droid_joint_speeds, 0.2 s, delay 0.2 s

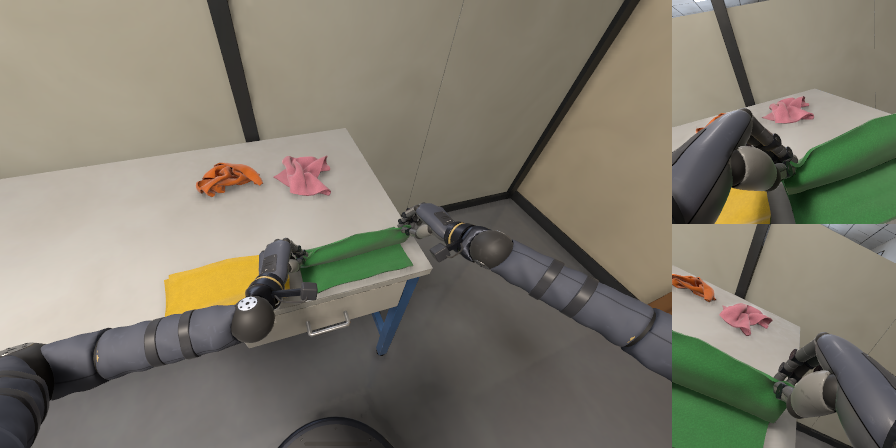R joints 35 55 -55 105 27 -22 50, 584 -175 899, 35 39 -85, 85 25 46, 0, tips 17 46 121, 20 58 125, 4 55 125, -12 51 121, -27 54 109. L joints 34 43 -76 122 -26 -68 111, 505 81 891, 53 -36 -77, -85 -26 -47, 0, tips 14 -42 125, 22 -49 125, 4 -49 126, -12 -47 121, -28 -49 109. Torso joints 713. Base. Head 0 48. Camera 129 0 1423, 67 0 -74, 0 -100 0

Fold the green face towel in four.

[0.00, 0.00, 0.00, 0.00, 0.00, 0.00, 0.00, 1.00, 0.000, 0.000, 0.000, 0.000, 0.000, 0.000, 0.000, 0.000, 0.000, 0.000, 0.000, 0.000, 0.000, 0.000, 0.000, 0.00, -0.01, 0.00, 0.00, -0.01, -0.01, 0.00, 1.00, 0.000, 0.000, 0.000, 0.000, 0.000, 0.000, 0.000, 0.000, 0.000, 0.000, 0.000, 0.000, 0.000, 0.000, 0.000, 0.000, 0.000, 0.000, 0.00, 0.00, 0.00]
